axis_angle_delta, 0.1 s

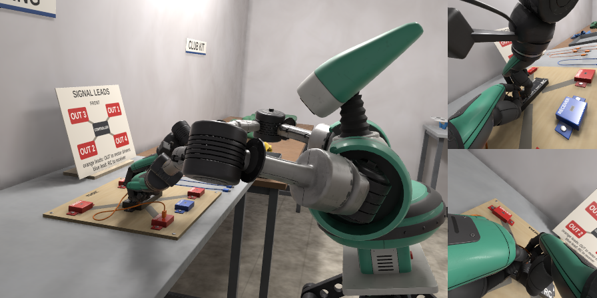R 641 -54 30, 6 2 -100, 100 3 6, 0, tips 17 38 106, 18 56 110, 7 45 63, -10 43 56, -22 42 51. L 587 -15 30, 9 -44 -90, -84 45 -30, 0, tips 26 -83 88, 24 -117 119, 6 -44 74, -10 -40 66, -21 -39 59. Base. Camera 122 1085 419, 24 -95 -19, -96 -26 8

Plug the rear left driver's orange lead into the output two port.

right position: -0.1 0.4 -0.1; rotation: -0.26 0.16 0.95 0.4; thumb: 0.4 2.2 -1.6; index: 0.6 -2.5 -2.0; middle: 0.0 0.0 0.0; ring: 0.0 0.0 0.0; little: 0.0 0.0 0.0
left position: -0.2 0.2 -1.6; rotation: 0.60 0.80 0.08 2.8; thumb: 0.0 -0.1 0.0; index: -0.5 1.2 0.5; middle: 0.0 0.0 -0.1; little: 0.0 0.0 0.0
base: 0.0 0.0 0.0
